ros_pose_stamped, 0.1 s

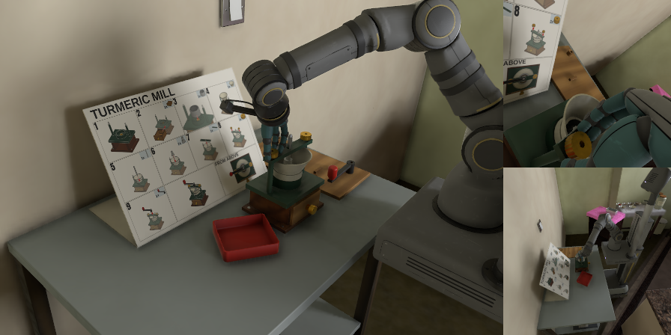R 430 206 178, 0 0 -100, 29 -96 0, 32, tips 13 17 104, 18 61 105, 3 62 105. Base. Camera -87 907 640, 55 -67 -50, -76 -65 5
pose: {position: {x: 0.4301, y: 0.2063, z: 0.1775}, orientation: {x: -0.990, y: -0.144, z: 0.000, w: 0.002}}
gripper: {position: 0.0320}
thumb: {thumb_x: 0.0130, thumb_y: 0.0167, thumb_z: 0.1039}
index: {index_x: 0.0176, index_y: 0.0609, index_z: 0.1051}
middle: {middle_x: 0.0030, middle_y: 0.0617, middle_z: 0.1048}
base: {forward: 0.0000, left: 0.0000, turn_left: 0.000}

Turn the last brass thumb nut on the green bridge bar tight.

pose: {position: {x: 0.4302, y: 0.2060, z: 0.1786}, orientation: {x: -0.900, y: -0.436, z: 0.001, w: 0.000}}
gripper: {position: 0.0323}
thumb: {thumb_x: 0.0132, thumb_y: 0.0162, thumb_z: 0.1037}
index: {index_x: 0.0175, index_y: 0.0611, index_z: 0.1051}
middle: {middle_x: 0.0030, middle_y: 0.0611, middle_z: 0.1048}
base: {forward: 0.0000, left: 0.0001, turn_left: 0.000}
